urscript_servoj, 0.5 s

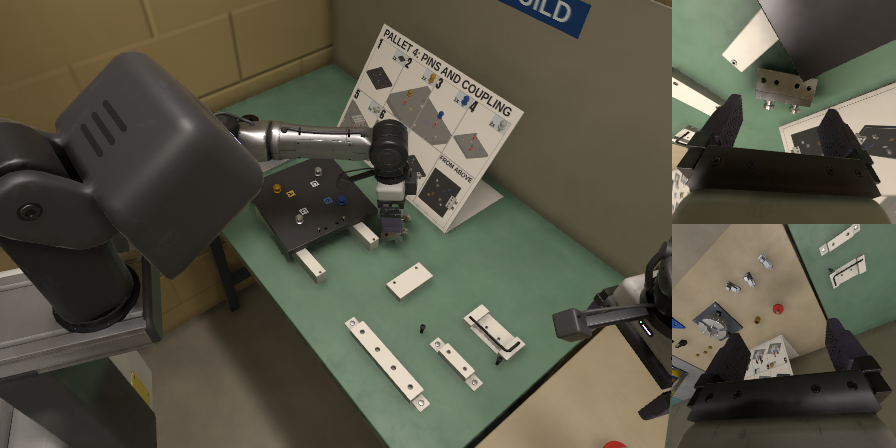R joints 107 12 -93 62 -75 99 -130, 624 -55 345, 0 0 -100, 0 100 0, 94. L joints 55 60 -56 85 74 -82 -6, 563 446 70, 14 -7 -99, 44 90 0, 93. Torso joints 373. Base. Camera 258 -191 847, 17 62 -77, 96 -27 0
servoj([1.8731, 0.2129, -1.6185, 1.0799, -1.3164, 1.7240, -2.2607]) # right
rq_move(0) # right
servoj([0.9595, 1.0411, -0.9821, 1.4892, 1.2935, -1.4317, -0.1054]) # left
rq_move(2) # left
set_torso([0.373])
set_base([0.000, 0.000, 0.0000])

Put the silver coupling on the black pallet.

servoj([0.9131, 0.9987, -0.9964, 1.4235, 1.2617, -1.3644, -0.1323]) # left
set_base([0.000, 0.000, -0.0004])
